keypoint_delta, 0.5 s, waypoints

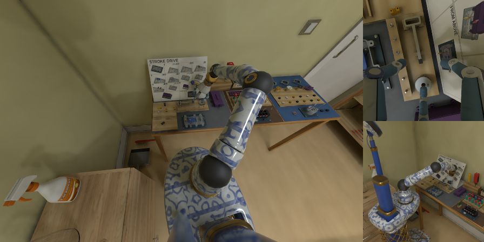R 116 672 639, -34 94 4, 55 17 81, 80, tips 0 -48 147, 41 24 146, -41 24 146. Base. Head -14 57. Camera 727, 0 84 54, 100 0 0

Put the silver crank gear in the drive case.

R500520500t500500500i500500500m500500500 B500500500 E499500
